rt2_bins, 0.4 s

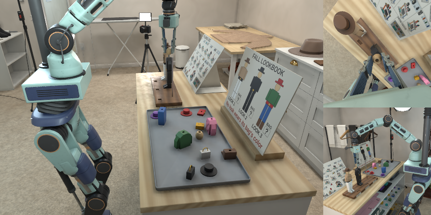R 511 332 253, 0 1 -100, 90 -44 0, 31. Base. Camera 319 -1039 586, 9 89 -45, 99 -11 -2

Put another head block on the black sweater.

0 128 128 114 128 128 128 174 128 128 128
